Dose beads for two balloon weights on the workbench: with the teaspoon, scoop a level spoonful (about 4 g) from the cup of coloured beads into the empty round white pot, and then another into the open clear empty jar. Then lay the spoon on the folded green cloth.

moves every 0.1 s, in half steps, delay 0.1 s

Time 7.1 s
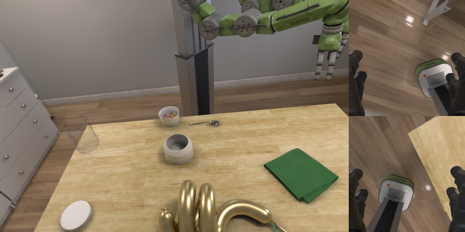C539 R637617448513599504453510412127t518426647i518574647m482574647r482426647e568576489 L688626493501599486408496462126t518574647i518426647m482426647r482574647e631574554

R496498502 L496498502
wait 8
R496498500
R487500497498506501500t500506500i500494500m500494500r500506500
R473500491495512503500t500512500i500489500m500489500r500511500
R455500482489520505500t500511500i500489500m500489500r500511500
R437500473486528507500t500509499i500490499m500490499r500511499
R419500467482538509500t500506500i500489500m500489500r500511500
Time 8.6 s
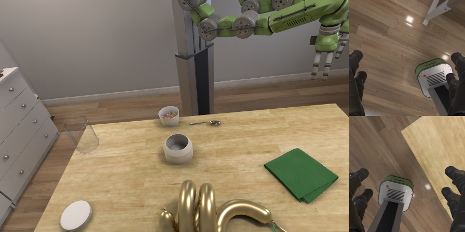C539 R633617446511599499446506416111t518437647i518564647m482564647r482436647e566578490 L688626493501599486408496462126t518574647i518426647m482426647r482574647e631574554

R403500463479546511500t500505500i500489500m500489500r500511500
R394498461477550512500t500506500i500488500m500488500r500512500
R392498462477550512500t500507500i500489498m500489498r500511498
R391496465476552510500t500508500i500489494m500489494r500511494
R390494468474552511500t500508500i500488488m500488488r500512487
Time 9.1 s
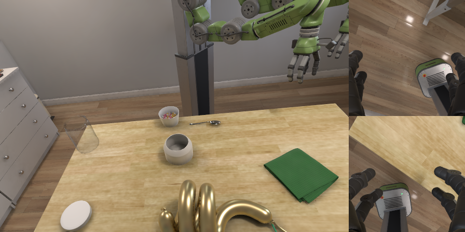C539 R609617436500598479418487443085t518447647i518547646m482547646r482453646e554585495 L688626493501599486408496462126t518574647i518426647m482426647r482574647e631574554

R387490471474552511500t500508498i500487486m500487486r500512486
R387490476476550510500t500509494i500489490m500489490r500511490
R386488478473550509500t500509491i500490495m500490495r500511496
R388486482472550507500t500510487i500491498m500491498r500510498
R387484485472552507500t500511489i500494499m500494499r500506499
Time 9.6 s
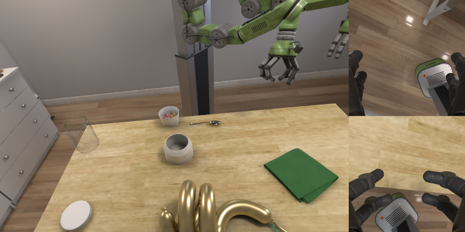C539 R581615428480590462404474488052t518461641i518528631m482528631r482472631e542590500 L688626493501599486408496462126t518574647i518426647m482426647r482574647e631574554

R387482489472552507500t500509493i500495499m500495499r500506499
R386480492470550508500t500508497i500495500m500495500r500505500
R386480496470550508500t500507499i500495500m500495500
R386478499470550506500t500506500
R387478502470550506500t500504500
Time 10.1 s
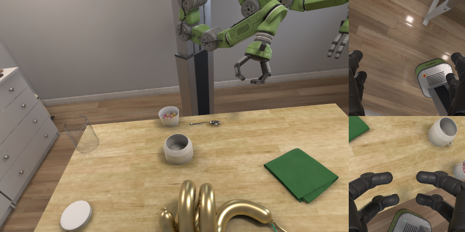C539 R549609425455577455413474541027t518476630i518519630m482519630r482481631e531596506 L688626493501599486408496462126t518574647i518426647m482426647r482574647e631574554

R389476506468548507500t500504500
R391474510468548507500t500500499i500498499m500498499r500502499
R393472513468548507500t500505498i500491496m500492496r500509496
R398474515468546507500t500501500i500498499m500498499r500502499
R411476513470540508500t500502501i500502501m500502501r500498501
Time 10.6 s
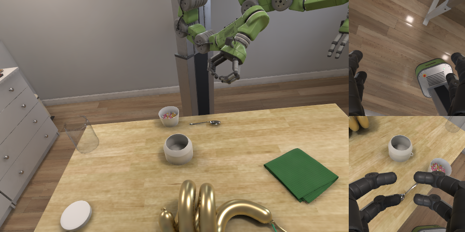C539 R523603426436564458436486576020t518480629i518516629m482516629r482484629e525599510 L688626493501599486408496462126t518574647i518426647m482426647r482574647e631574554

R426480512477532507500
R447486511483524506500
R466490508488516504500i500502501
R483494506
R493498504498504501500
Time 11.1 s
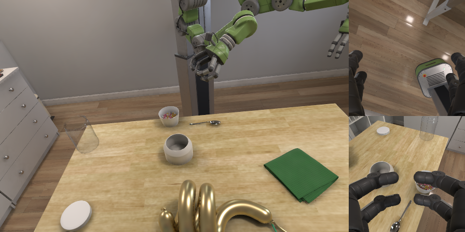C539 R506598429423553465459500591020t518482630i518518630m482517630r482483630e522601511 L688626493501599486408496462126t518574647i518426647m482426647r482574647e631574554

hold
hold
hold
R499498503
R499502503501500497500
R498510501503502492500
